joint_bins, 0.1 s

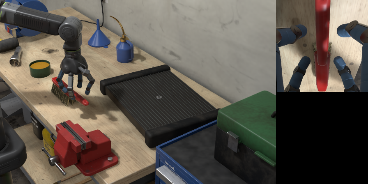R joints 101 -34 71 118 -147 -77 3, 371 -65 88, 0 0 -100, -71 71 0, 68, tips 0 -42 147, 42 0 147, 0 42 147, -42 0 147. Camera -291 -1446 968, 49 71 -51, 82 -57 -1

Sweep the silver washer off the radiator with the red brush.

129 127 129 129 129 128 127 116 128 128 128 128 128 128 128 128 128 128 128 128
